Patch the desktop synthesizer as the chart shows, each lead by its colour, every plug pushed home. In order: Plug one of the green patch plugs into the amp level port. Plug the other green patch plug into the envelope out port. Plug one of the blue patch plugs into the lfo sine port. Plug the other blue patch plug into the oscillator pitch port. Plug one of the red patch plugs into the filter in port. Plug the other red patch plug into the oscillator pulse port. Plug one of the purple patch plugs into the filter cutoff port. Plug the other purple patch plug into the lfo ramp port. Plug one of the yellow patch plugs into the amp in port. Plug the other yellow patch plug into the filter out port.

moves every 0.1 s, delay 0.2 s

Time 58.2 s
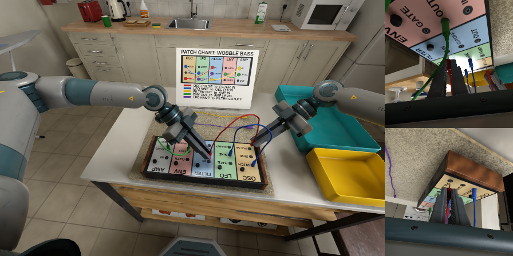C547 R557618339432571483524500403010e653560282 L514617324564571470543500590011e388559334 E506547

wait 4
L498499499
R498498500
hold
L499499499
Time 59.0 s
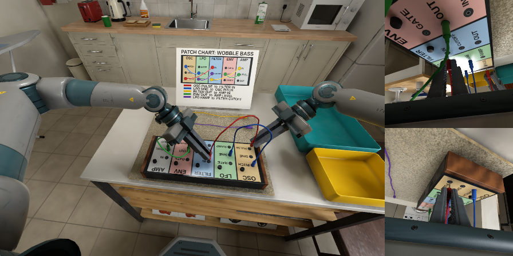C547 R557618339432571483524500403010e653560282 L514617325564571470543500590011e387559334 E506547

R499499499
hold
R499500498
L500500499
R499501498 L500501499
R499503498 L500503499
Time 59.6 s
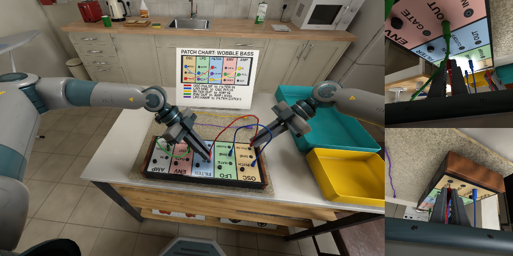C547 R557618339432571483524500403010e653560282 L514617325564571470543500590011e387559334 E506547

R499505499 L500504499
R499507499 L499506499
R499506499 L499508499
R499505499 L499510499
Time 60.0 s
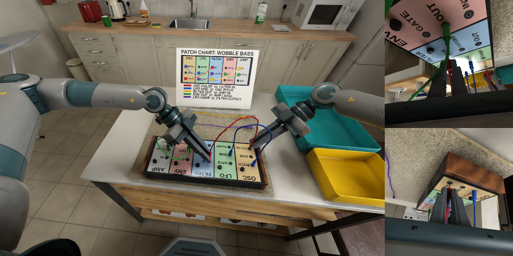C547 R557619339432571483524500403010e653560282 L514619325564571470543500590011e388560334 E506547

L499513499
L499516499
L499516499
L499515500
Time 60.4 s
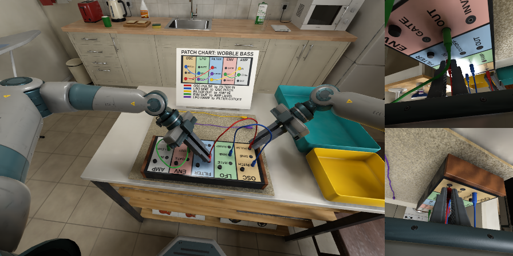C547 R557620339431571483524501403010e653561283 L514622325565570469543500590011e387563334 E506547

R499504499
R499507499 L499509500
R499511499 L499505500e505495503
R499514499 L499501500
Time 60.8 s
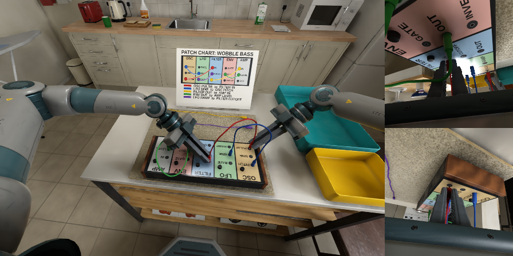C547 R557621340431571484524501403010e653561283 L514623325565569469543500590011e387565334 E506547

R499516499 L499499500
R499515499 L499498500
R500511499
R500509499
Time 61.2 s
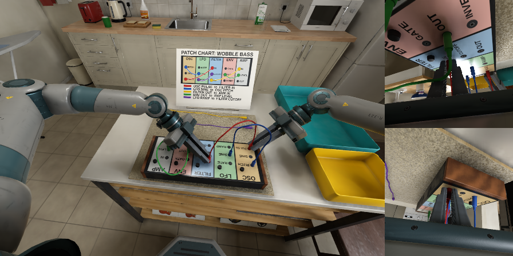C547 R557624340430569483525501403011e653563283 L514624325564571470543500590011e388563334 E506547

R500505499
R500501499
R500499499
hold
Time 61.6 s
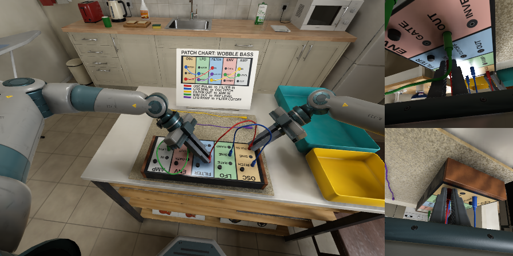C547 R557624339430570483525500403010e653563283 L514623325564571469543500590011e388563334 E506547

hold
hold
R500499499500500499510 L499498500500500500510
R500499499500500500507 L499498500500500500507
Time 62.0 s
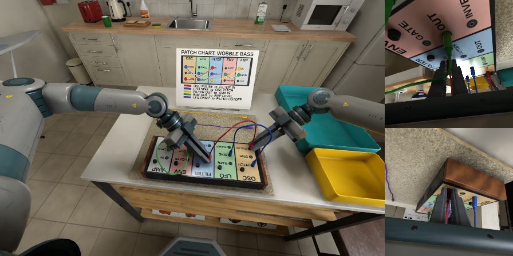C547 R557624339431571483524500403013e653563283 L514623324564571469543500590011e388563334 E506547

hold
hold
R499498499
R501495499 L497496500
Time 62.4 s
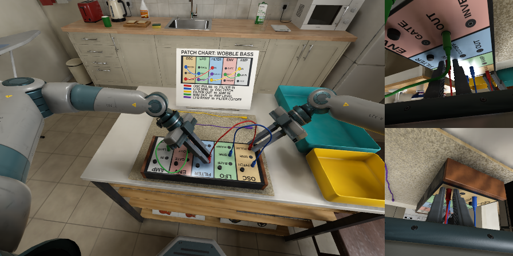C547 R557624339431571483524500403017e653563282 L514623325564571469543500590018e388562334 E506547

R505491500500500499500 L494491501
R510482502500500498500 L489482504
R514473503501501496500e503483497 L484473508
R514468505501502494500e502479499 L483466514
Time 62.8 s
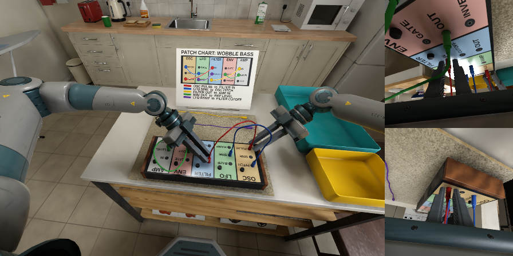C547 R559621339432571483524500403017e653561282 L512620325564571469543500590018e386561333 E506547

R511468507501503492500e499477504 L483463520
R507474511501504491500 L483464527501500501500
R504480516501504490500 L483466535501499503500
R503487519500504490500 L481470542502498508500
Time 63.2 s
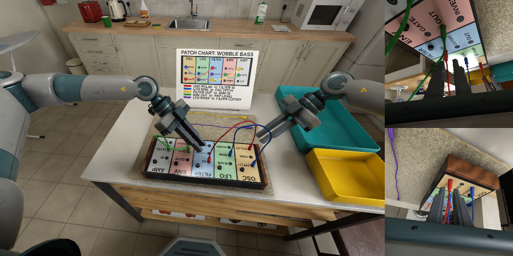C547 R563611342438577486521499402017e654554282 L507608332563571470543500590018e382555331 E506547

R503493521500504490500 L480475546504498514500e517465509
R503497521501504490500 L480482548506497519500e524460512
R503498521501504490500 L479488549507496522500e530459513
R504498521501504490500 L479494549507495524500
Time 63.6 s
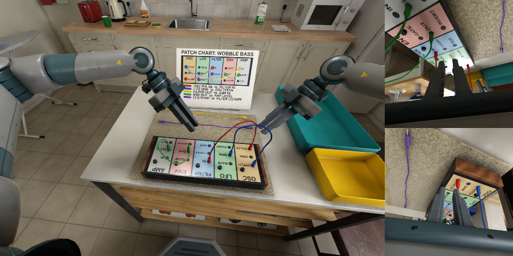C547 R564607349447584489516497401017e650549287 L500599348554580474541503591018e385545332 E506547

R503499520501503490500 L478497550507496524500
R503499521501503490500 L478499550507496524500
R503499521501504490500 L476500548508496524500
R503499521501504490500 L472500543508495524500
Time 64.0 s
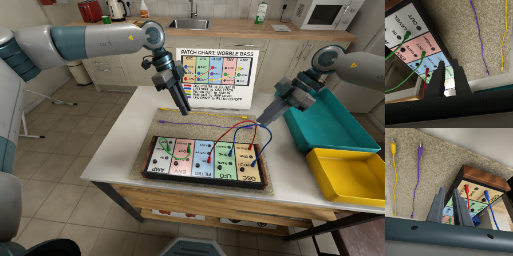C547 R566607357456590492512497401017e646545294 L492598365530594482535507593018e397533337 E506547

R503499521502504490500 L468500538508495524500
R503499520502504490500 L461500532508496524500e528479504
R503499520502504490500 L456500526508496524500e522481502
R503501521501504490500 L453501520508496524500e517482500
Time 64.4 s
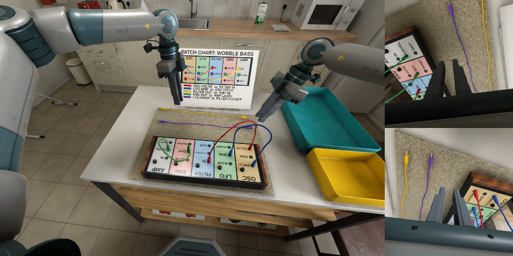C547 R567607364467594495507497400017e640542300 L482598379504599491528508596018e408525339 E506547

R503504521501504490500 L453503516507496524500
R503508521501504490500 L458512512507496524500
R502511520501504490500 L466521509507496524500
R502513517501503490500 L476533505507496524500
